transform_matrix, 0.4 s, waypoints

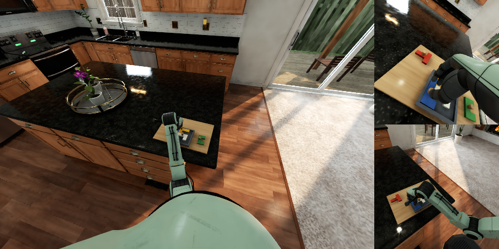R 632 270 88, -5 9 -100, 100 -2 -5, 23, tips 19 35 149, 31 77 150, 8 77 150, -13 49 80. Base. Camera 105 21 779, 65 19 -74, 28 -96 0
matrix: 0.025 0.999 -0.045 0.632 0.996 -0.021 0.088 0.270 0.087 -0.047 -0.995 0.088; gripper: 0.023; thumb: 0.019 0.035 0.149; index: 0.031 0.077 0.150; middle: 0.008 0.077 0.150; ring: -0.013 0.049 0.080
base: 0.000 0.000 0.000

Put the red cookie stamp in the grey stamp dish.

matrix: 0.000 1.000 -0.005 0.759 1.000 0.000 0.014 0.353 0.014 -0.005 -1.000 0.083; gripper: 0.024; thumb: 0.020 0.035 0.149
